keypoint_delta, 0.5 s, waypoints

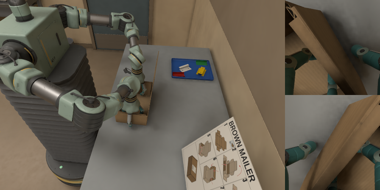R -57 783 587, 0 100 -4, 14 4 99, 64, tips 0 -40 147, 34 20 147, -34 20 147. L -30 780 796, 0 100 0, 15 0 99, 54, tips 0 44 147, 25 -16 147, -26 -15 147. Base. Camera 802, 0 72 70, 100 0 0

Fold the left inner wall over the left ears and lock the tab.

R500508500498498492500501502t500500500i501501501m494504501 L502501506496500474502498516t500501500i492506500m509506500 B500500500
